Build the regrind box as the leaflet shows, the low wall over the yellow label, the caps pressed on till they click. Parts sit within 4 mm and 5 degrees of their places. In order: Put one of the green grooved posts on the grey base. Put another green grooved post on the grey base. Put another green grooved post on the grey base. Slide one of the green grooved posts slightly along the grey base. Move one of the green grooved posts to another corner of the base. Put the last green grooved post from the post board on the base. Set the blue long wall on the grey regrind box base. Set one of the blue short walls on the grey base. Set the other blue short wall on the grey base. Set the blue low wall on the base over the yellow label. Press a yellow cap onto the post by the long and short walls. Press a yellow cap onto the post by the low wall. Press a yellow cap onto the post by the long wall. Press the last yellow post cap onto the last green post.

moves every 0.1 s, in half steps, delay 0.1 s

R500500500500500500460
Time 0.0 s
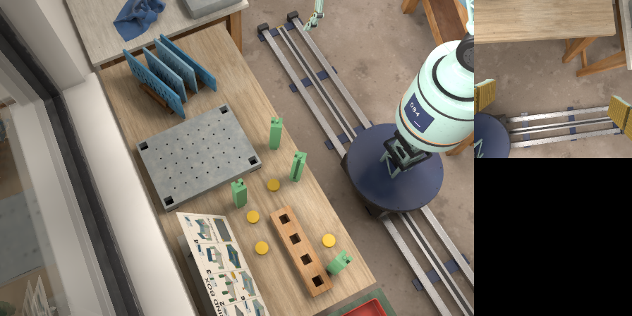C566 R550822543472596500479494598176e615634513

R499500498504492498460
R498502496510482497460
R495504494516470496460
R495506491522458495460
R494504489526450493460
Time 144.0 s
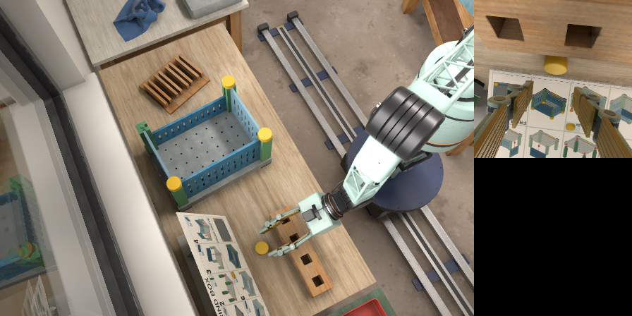C566 R518869334424557470537500407070e580703357

R492522497499498498500
R484540495
R479552495
R483546493
R486542494
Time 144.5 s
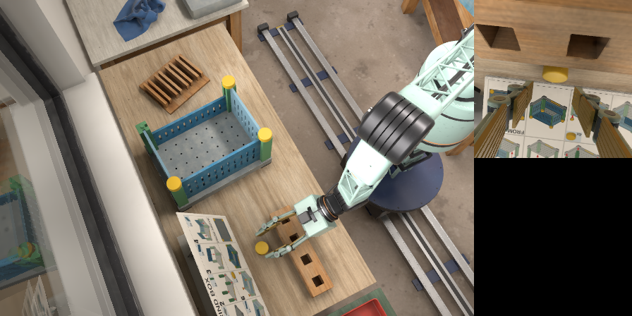C566 R515876333424558469538500407070e576710357

R486536494
R492520497
R497508499
hold
R501500502
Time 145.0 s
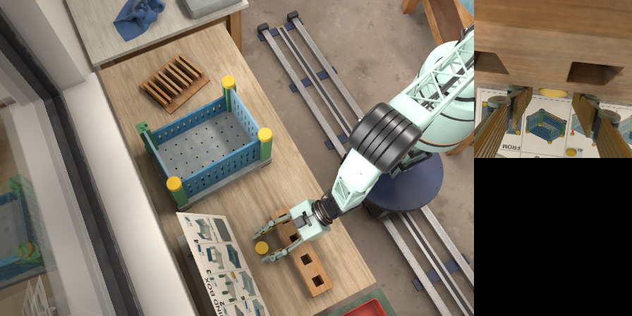C566 R512884332424557469538500408070e573717355

hold
hold
R500500500500500500460
R500500500500500500460
R500500500500500500460
R500500500500500500460
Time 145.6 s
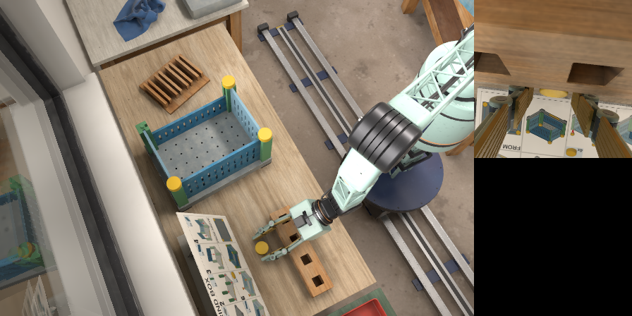C566 R512884332424557469538500408054e573717356

R500500500500500500460
R500500500500500500490
R500500500500500500490
R500500500500500500490
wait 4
R493472508
R486444516500502500500
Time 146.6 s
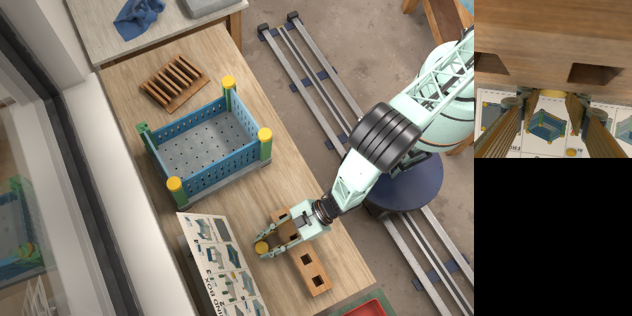C566 R512883332424557469538500408046e573717356

R472420533
R461414545501504497500
R451412553500506500500
R450412556500506500500
R449416558500506500500
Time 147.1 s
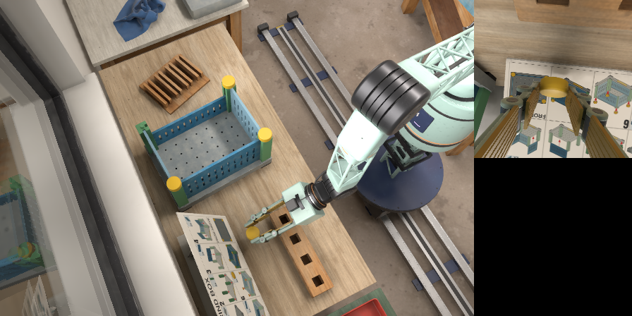C566 R503862342424558471535500406046e573698369

R446418560500506500500
R444418561501508502500
R441422560501508502500
R440424563500508500500
R437428565500508500500
